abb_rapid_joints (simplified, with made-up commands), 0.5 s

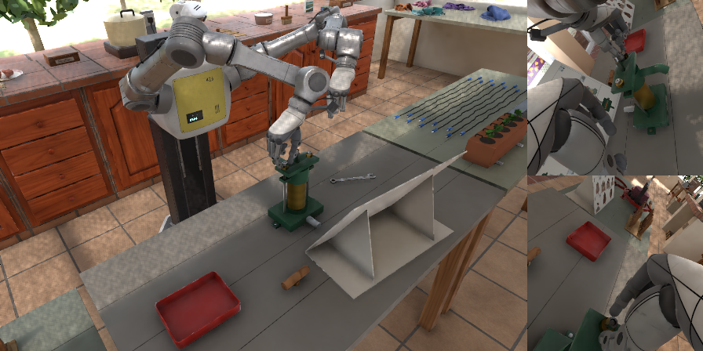R joints 127 24 -116 80 122 -98 154, 658 -62 223, 0 1 -100, -6 -100 -1, 10, tips 15 32 134, 17 69 135, 7 47 80, -11 44 71. L joints 104 79 -83 113 118 -54 -7, 603 203 264, 0 -1 -100, -49 87 -1, 14, tips 16 -30 122, 18 -72 124, 7 -47 80, -11 -44 71. Torso joints 596. Base. Camera 1269 -652 765, -63 53 -57, 65 76 -3
T_ROB_R: MoveAbsJ [126.5,24.2,-115.6,79.6,122.3,-97.8,154.0], v10, fine, tool0;
T_ROB_R: g_MoveTo 10.2;
T_ROB_R: Set_thumb [15.5,31.7,134.1];
T_ROB_R: Set_index [16.6,69.5,135.2];
T_ROB_R: Set_middle [7.0,46.8,79.8];
T_ROB_R: Set_ring [-10.7,43.6,71.0];
T_ROB_L: MoveAbsJ [104.2,78.7,-83.1,113.2,118.2,-53.7,-6.9], v10, fine, tool0;
T_ROB_L: g_MoveTo 13.7;
T_ROB_L: Set_thumb [16.2,-29.7,122.4];
T_ROB_L: Set_index [17.5,-72.3,123.9];
T_ROB_L: Set_middle [7.1,-46.8,80.0];
T_ROB_L: Set_ring [-10.7,-43.6,70.8];
Set_torso [595.7];
Set_base [0.0,0.0,0.0];

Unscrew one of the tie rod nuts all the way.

T_ROB_R: MoveAbsJ [126.6,20.9,-118.2,73.3,128.4,-101.0,157.9], v60, fine, tool0;
T_ROB_R: g_MoveTo 10.5;
T_ROB_R: Set_thumb [15.3,31.9,134.1];
T_ROB_R: Set_index [16.4,69.3,135.2];
T_ROB_R: Set_ring [-10.6,43.3,70.7];
T_ROB_L: MoveAbsJ [104.2,78.7,-83.1,113.1,118.3,-53.7,-7.0], v10, fine, tool0;
T_ROB_L: g_MoveTo 13.9;
T_ROB_L: Set_thumb [16.4,-30.2,122.4];
T_ROB_L: Set_index [17.3,-72.1,123.8];
T_ROB_L: Set_middle [7.1,-46.9,79.4];
T_ROB_L: Set_ring [-10.7,-43.7,70.5];
Set_base [-0.1,0.0,0.0];
